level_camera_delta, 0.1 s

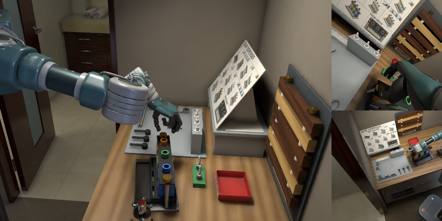R 16 589 959, 0 100 0, 100 0 -5, 39, tips 15 20 124, 24 74 125, 6 74 125, -10 40 66, -21 39 59. Base. Camera 750, 1 47 88, 100 -2 0

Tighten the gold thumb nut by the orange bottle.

R496499499500463500501t500500500i500500500m500500500r500500500l499500500 B500500500
